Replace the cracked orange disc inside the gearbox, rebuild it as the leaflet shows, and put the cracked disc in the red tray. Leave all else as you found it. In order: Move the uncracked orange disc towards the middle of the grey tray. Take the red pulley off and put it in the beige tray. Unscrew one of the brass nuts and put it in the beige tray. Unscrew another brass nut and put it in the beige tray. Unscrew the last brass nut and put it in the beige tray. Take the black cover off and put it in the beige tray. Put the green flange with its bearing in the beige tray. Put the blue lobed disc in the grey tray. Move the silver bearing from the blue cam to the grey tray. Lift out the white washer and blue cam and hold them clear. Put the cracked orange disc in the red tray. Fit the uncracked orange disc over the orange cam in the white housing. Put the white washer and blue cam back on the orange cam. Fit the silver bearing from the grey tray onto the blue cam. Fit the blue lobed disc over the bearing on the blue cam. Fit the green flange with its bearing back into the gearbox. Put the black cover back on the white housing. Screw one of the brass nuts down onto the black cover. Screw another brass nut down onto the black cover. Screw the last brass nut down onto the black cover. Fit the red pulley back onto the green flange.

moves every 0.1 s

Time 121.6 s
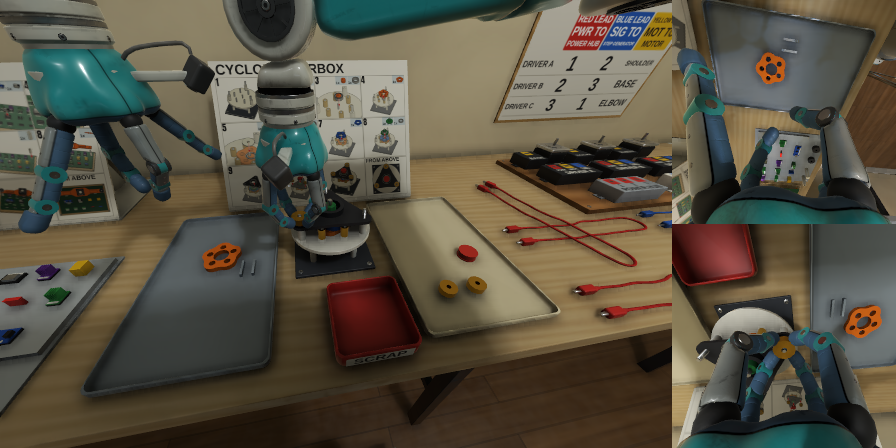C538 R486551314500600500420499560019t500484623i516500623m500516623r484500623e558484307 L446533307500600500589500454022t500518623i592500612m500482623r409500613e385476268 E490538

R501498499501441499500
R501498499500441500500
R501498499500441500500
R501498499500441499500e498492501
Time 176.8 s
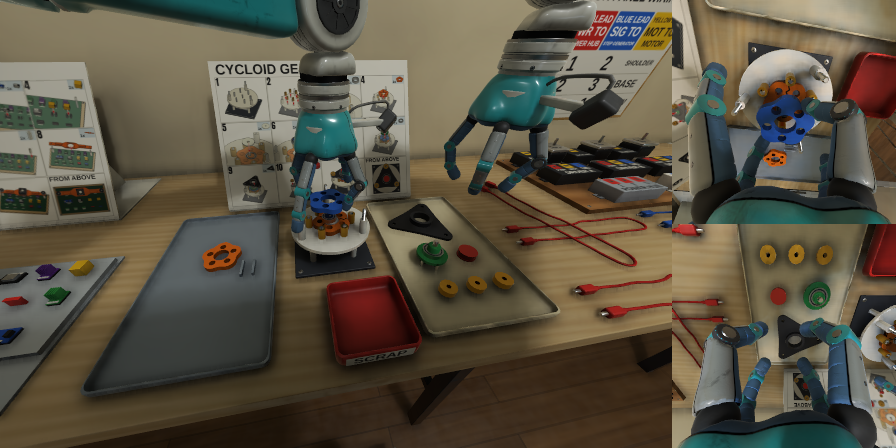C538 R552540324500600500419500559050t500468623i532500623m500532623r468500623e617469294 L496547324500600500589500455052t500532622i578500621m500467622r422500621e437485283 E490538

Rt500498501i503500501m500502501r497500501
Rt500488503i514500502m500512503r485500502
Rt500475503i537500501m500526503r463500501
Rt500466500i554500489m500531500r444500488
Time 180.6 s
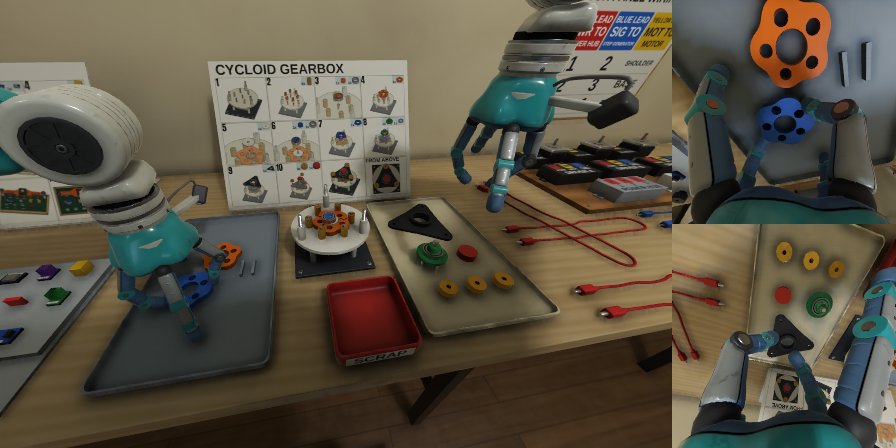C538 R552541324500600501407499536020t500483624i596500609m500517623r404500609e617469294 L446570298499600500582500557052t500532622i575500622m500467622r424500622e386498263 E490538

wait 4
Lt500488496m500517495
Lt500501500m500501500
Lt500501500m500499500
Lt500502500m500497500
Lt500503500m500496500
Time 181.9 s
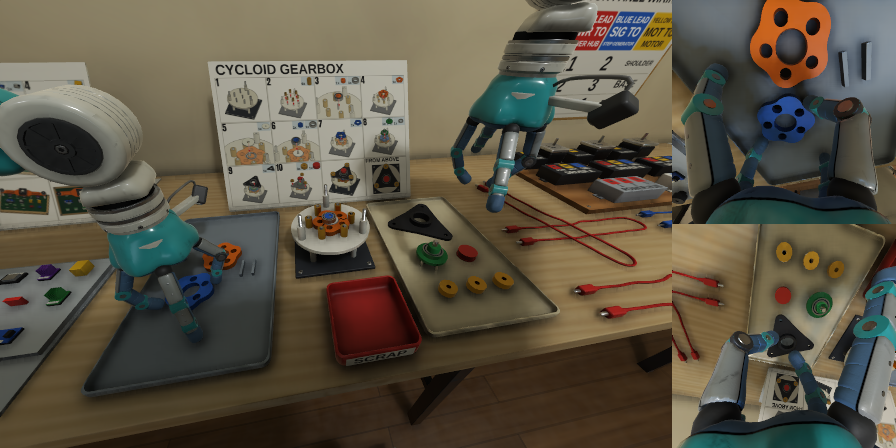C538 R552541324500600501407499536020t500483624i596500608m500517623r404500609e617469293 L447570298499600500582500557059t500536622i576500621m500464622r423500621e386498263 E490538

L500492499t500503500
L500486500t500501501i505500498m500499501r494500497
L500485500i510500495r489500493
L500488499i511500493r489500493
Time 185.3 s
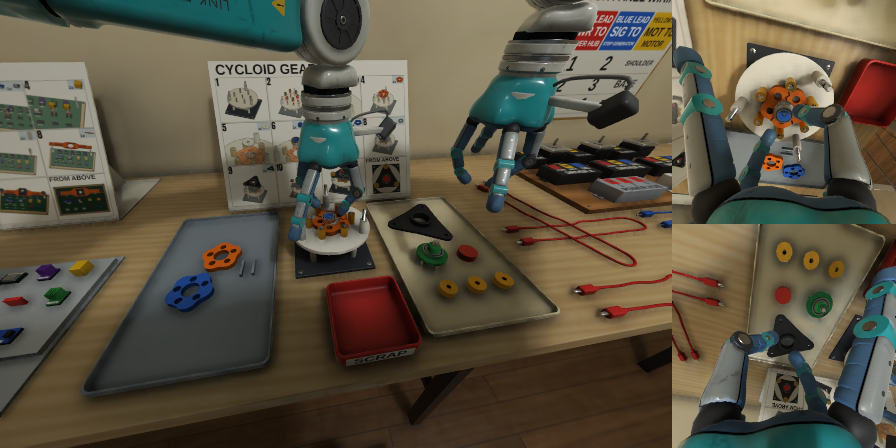C538 R552541324500600501407499536020t500483624i596500608m500517623r404500609e617469293 L497550323500600500591500459030t500522623i594500611m500478623r404500609e438486283 E490538

L500509499
L500508500
L500507500
L500504499
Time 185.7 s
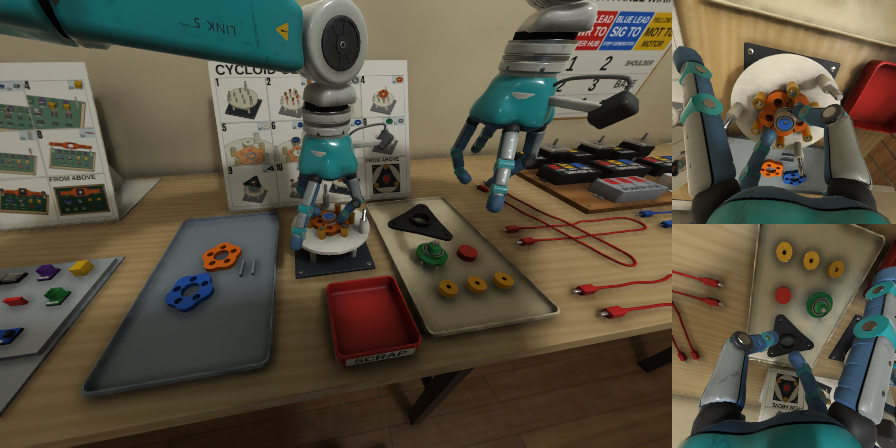C538 R552541324500600501407499536020t500483624i596500608m500517623r404500609e617469293 L497555324500600500591500459030t500522623i594500611m500478623r404500609e439488282 E490538

L500501499
hold
L501499499
hold
Lt500496500i503500497m500504500
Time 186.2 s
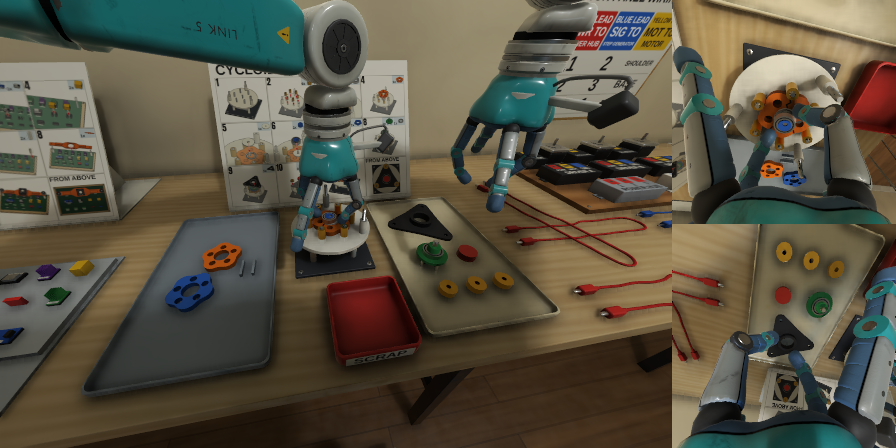C538 R552541324500600501407499536020t500483624i596500608m500517623r404500609e617469293 L497555324500600500591500459030t500522623i594500611m500478623r404500609e439489282 E490538

L500499499t500495500m500505500
Lt500495500m500505500
Lt500495500m500505500
Lt500495500m500505500
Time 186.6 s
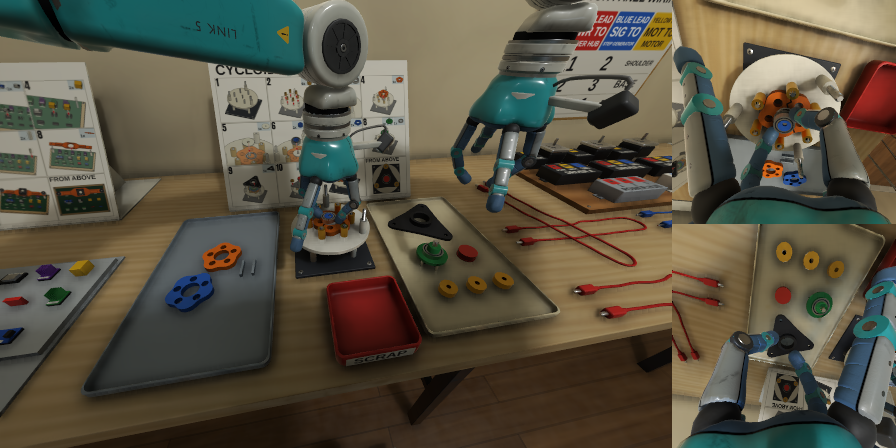C538 R552541324500600501407499536020t500483624i596500608m500517623r404500609e617469293 L497555324500600500591500459021t500517624i593500611m500482624r404500609e439489282 E490538

Lt500497499i503500498m500505498
Lt500494496i501500499m500512494r503500503
Lt500490493i497500502m500517490r505500504
Lt500489494i495500504r505500504
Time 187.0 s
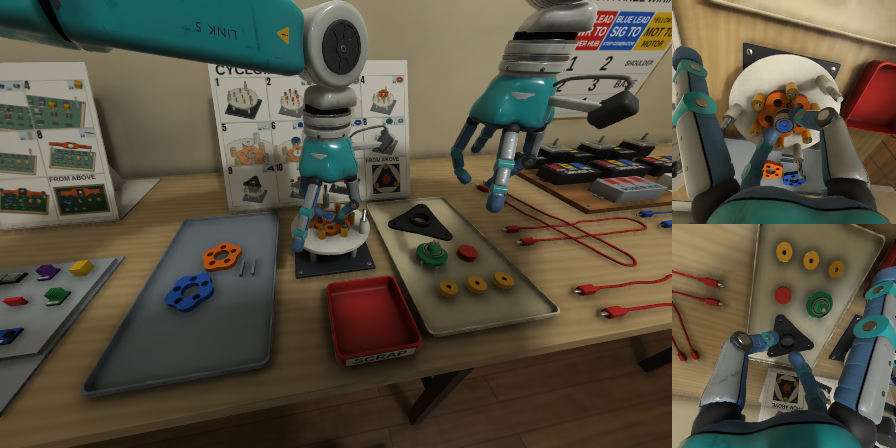C538 R552541324500600501407499536020t500483624i596500608m500517623r404500609e617469293 L497555324500600500591500459019t500516623i593500611m500484623r406500610e439489282 E490538

L500495499t500488494i495500504m500516492r505500504
L500492499i495500504r505500504
L500489500i494500504r506500504
L500487499
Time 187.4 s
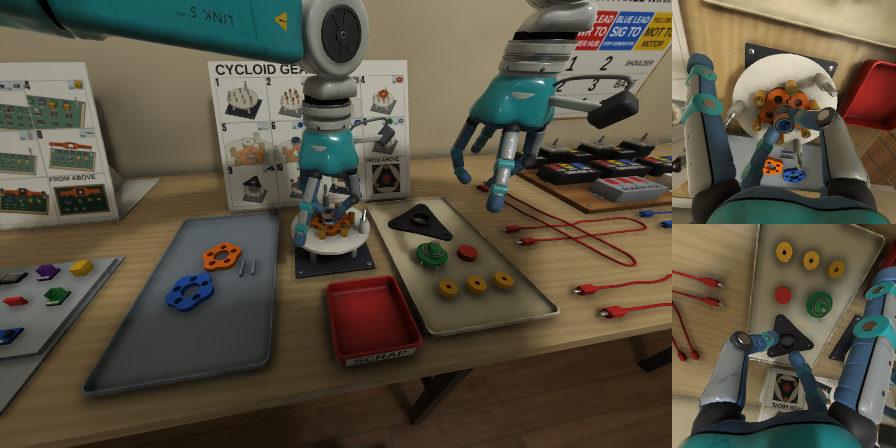C538 R552541324500600501407499536020t500483624i596500608m500517623r404500609e617469293 L497552324500600500591500459018t500516622i586500616m500484623r414500616e438487283 E490538

L500485499i494500504r506500504
L500485500t500489495i494500503r506500503
L500490500
Lr505500502
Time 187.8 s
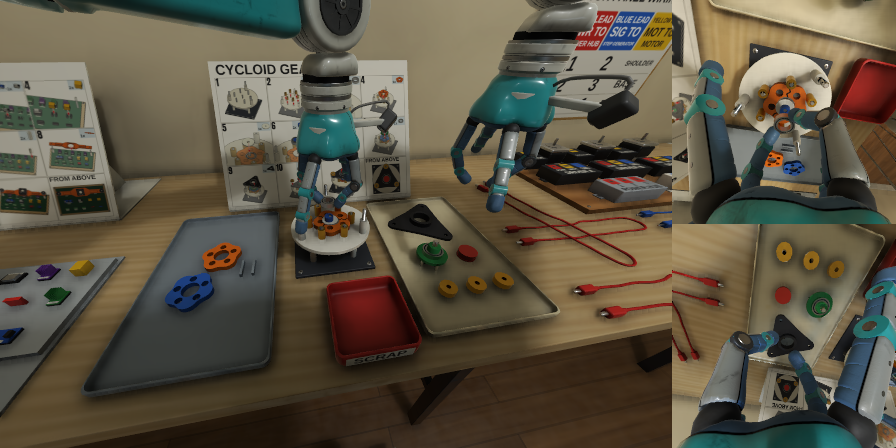C538 R552541324500600501407499536020t500483624i596500608m500517623r404500609e617469293 L497548324500600500591500459018t500516623i580500620m500484623r420500620e437485283 E490538

Li496500502r505500502
hold
L499497498
L497489495
L493481490500498500500
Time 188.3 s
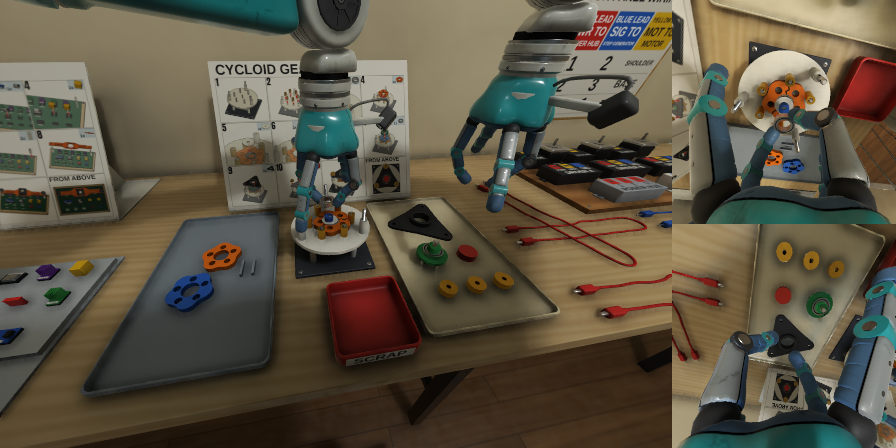C538 R552541324500600501407499536020t500483624i596500608m500517623r404500609e617469293 L497547323500600500591500459018t500516623i576500622m500484623r424500621e436484284 E490538

L484485479500496500500
L475493467500494500500
L468497460500493500500
L466498458500492500500
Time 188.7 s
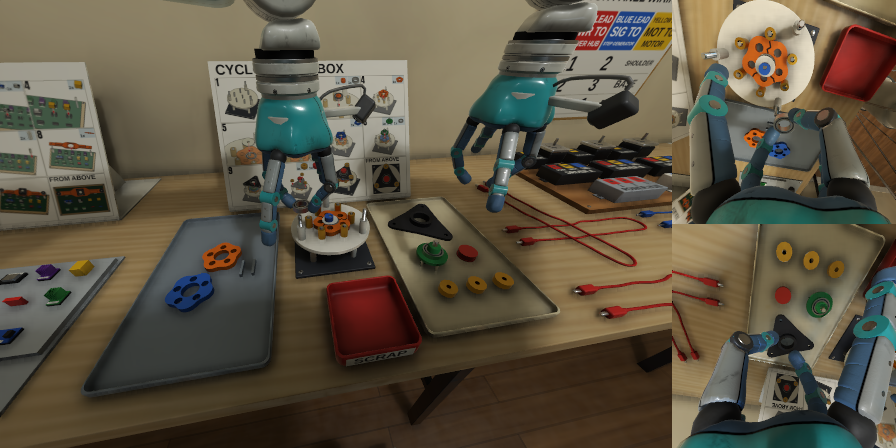C538 R552541324500600501407499536020t500483624i596500608m500517623r404500609e617469293 L487542310500600501594500467018t500516623i576500622m500484623r424500621e420482283 E490538

L467499457500492500500e457506488
L467501457499492500500
L470510461499492500500
L475520467499494501500
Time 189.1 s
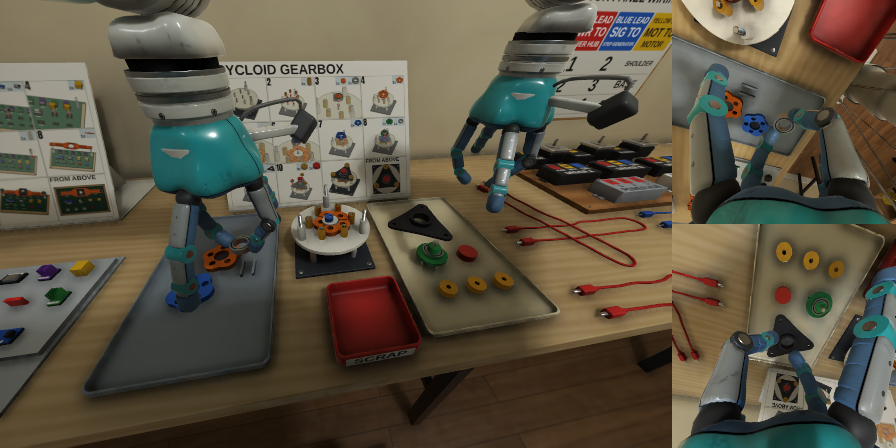C538 R552541324500600501407499536020t500483624i596500608m500517623r404500609e617469293 L472544293500600501598500479018t500516623i576500622m500484623r424500621e402485277 E490538

L484530478499497501500
L493535490500498500500
L498532496
L500525498
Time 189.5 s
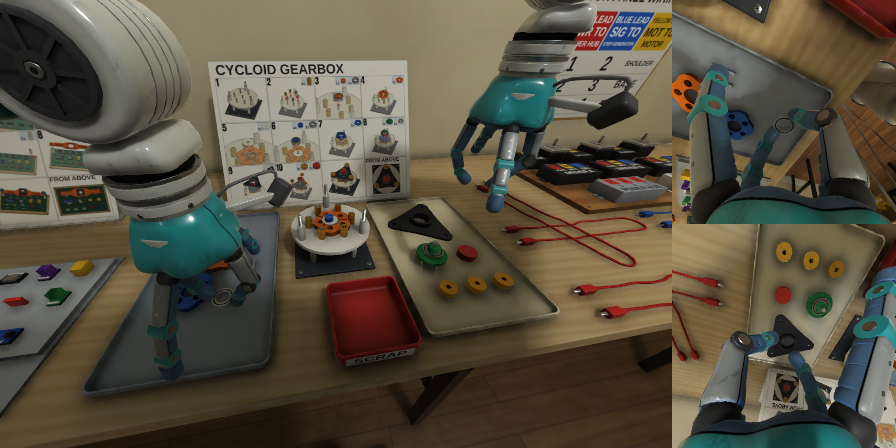C538 R552541324500600501407499536020t500483624i596500608m500517623r404500609e617469293 L468559287500600501598501482018t500516623i576500622m500484623r424500621e398493272 E490538

L500521499
L500519499
L500514500
L501509499
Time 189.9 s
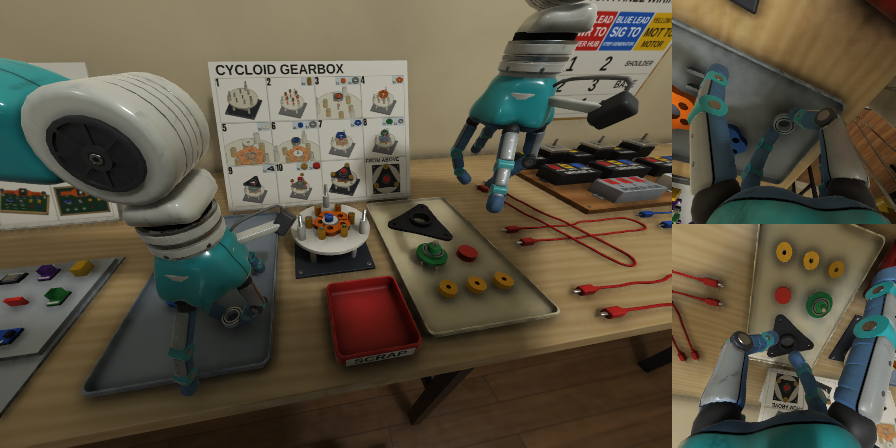C538 R552541324500600501407499536020t500483624i596500608m500517623r404500609e617469293 L468567287499600501598501482018t500516623i576500622m500484623r424500621e399498271 E490538

L501506499
L500504500
hold
L500500499
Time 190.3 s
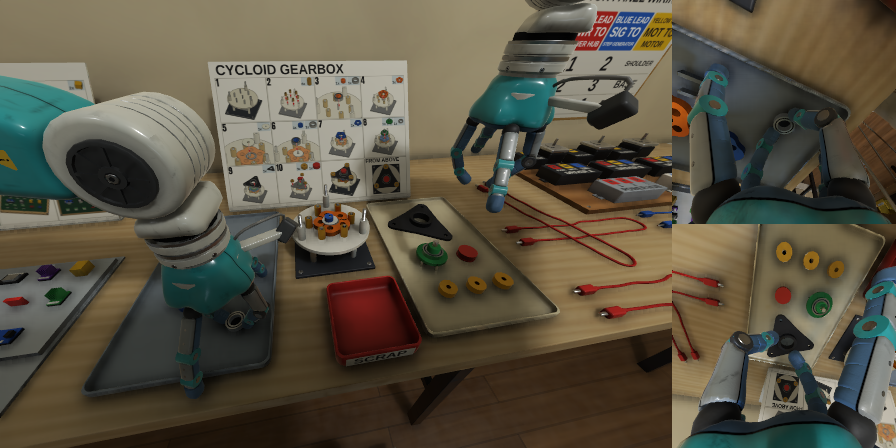C538 R552541324500600501407499536020t500483624i596500608m500517623r404500609e617469293 L468570287499600501598501482018t500516623i576500622m500484623r424500621e399499271 E490538

hold
hold
hold
L500501499
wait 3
R490499499 Lt500494497m500508496
R479499499 L500499499t500501500m500501500
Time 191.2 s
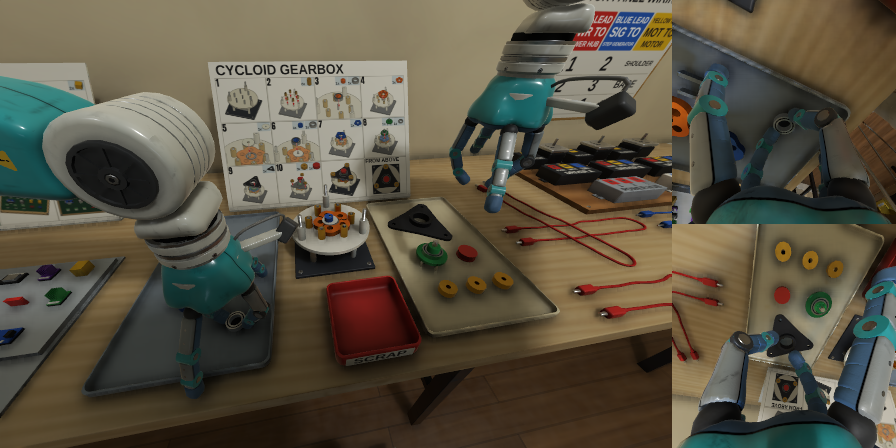C538 R551541323500600501407499536020t500483624i596500608m500517623r404500609e616470294 L468570287499600501598501482018t500515623i576500622m500484623r424500621e399499271 E490538

R470499500 L499489500t500502500m500499500
R464500500 L496477502t500503500m500497500
R458500499e464505519 L490469509t500503500m500496500
R455500499e461504518 L483467516t500503500i501500499r499500499
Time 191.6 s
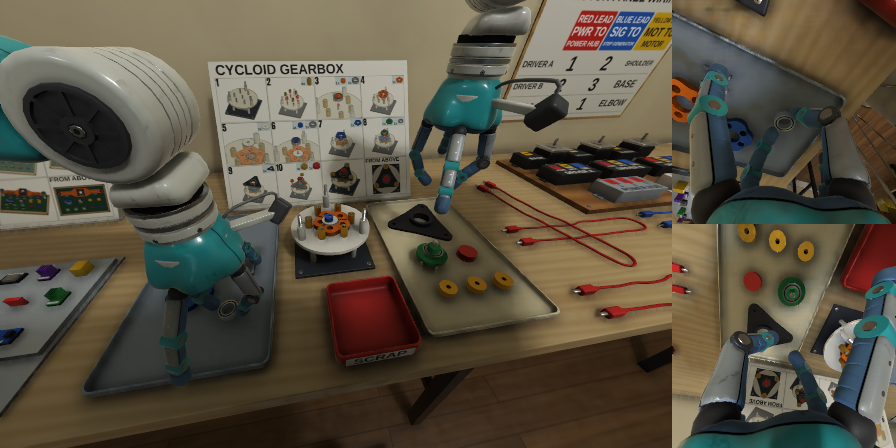C538 R535541323500600501407499536020t500483624i596500608m500517623r404500609e603472302 L466562289500600501598501482025t500519623i576500622m500481623r424500621e397494272 E490538

R453500499 L475467523i509500495r491500496
R453500499 L471468527t500502500i512500493m500498500r486500493
R454499499 L471470527i511500493r488500493
R454500498 L472472525i511500493r490500493
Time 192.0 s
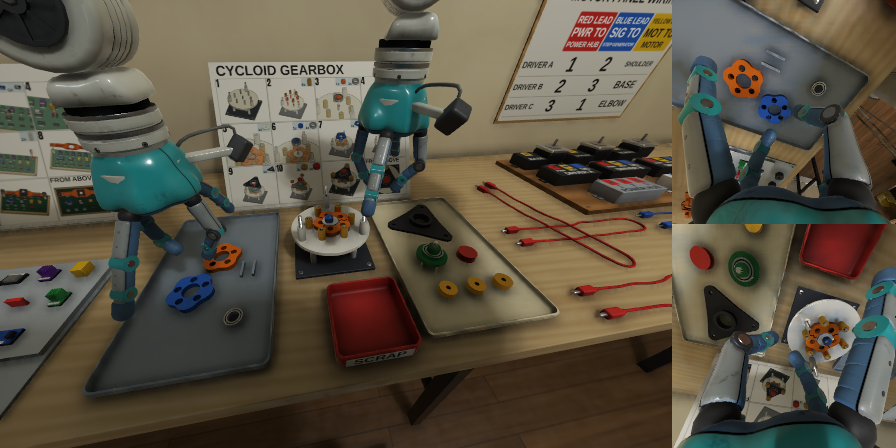C538 R515542323500600500407500536020t500483624i596500608m500517623r404500609e585475308 L454549300500600501598500482030t500522623i586500616m500478623r412500616e389484269 E490538

R457500498 L477476521i508500494r493500494
R463501499 L483482516i507500495r494500495
R475508499 L491489509r496500497
R487514499 L497496502i503500497
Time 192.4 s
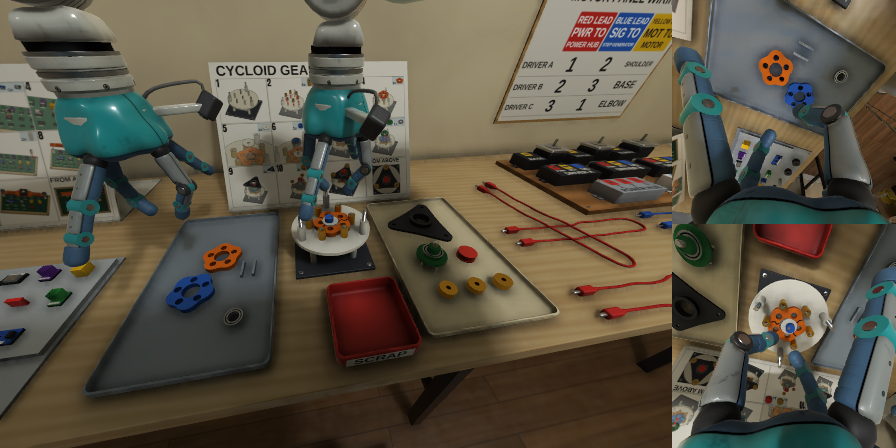C538 R499544323500600500407500536020t500483624i596500608m500517623r404500609e570478309 L446541307500600501598500482031t500522623i594500611m500478623r405500610e386479268 E490538

R495511499
Li502500498
Li503500497
hold
hold
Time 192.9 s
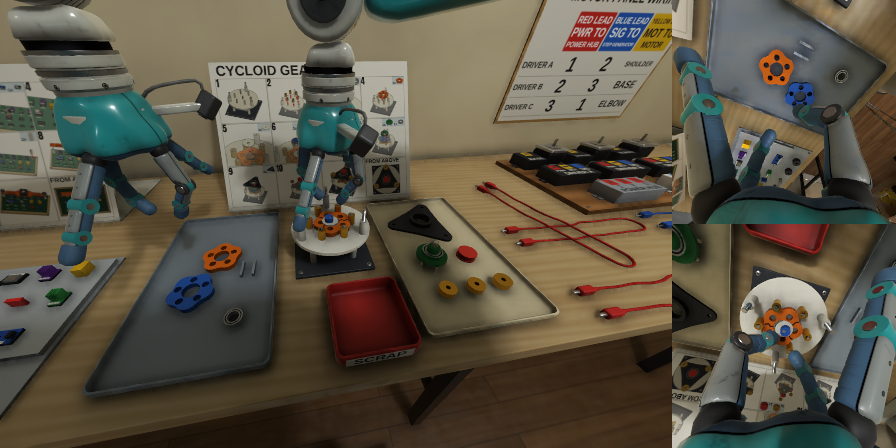C538 R497547323499600501407499536020t500483624i596500608m500517623r404500609e568480309 L446541307500600501598500482031t500522623i593500611m500478623r404500609e385479268 E490538

hold
hold
R499506499e497502500
R498513499e494504500
R498514500e496508499
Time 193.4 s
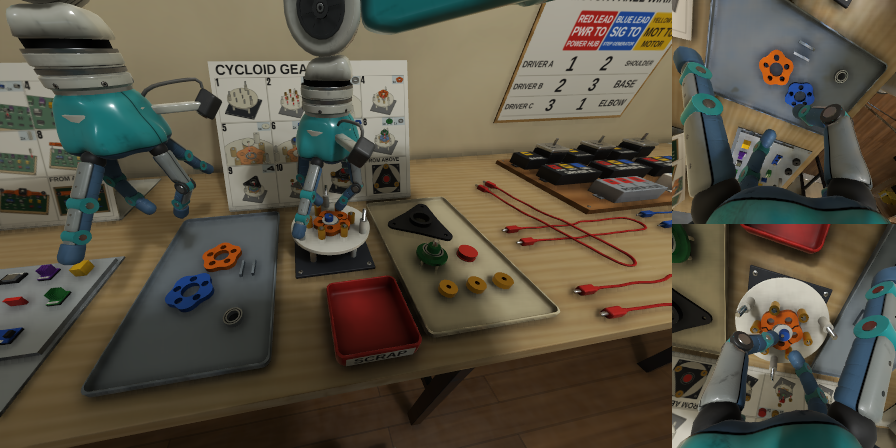C538 R497551323500600501407500536020t500483624i596500608m500517623r404500609e567480309 L446540307500600501598500482031t500522623i593500611m500478623r404500609e385478268 E490538

R499512500e497508499
R500510499
R501508499
R501507499
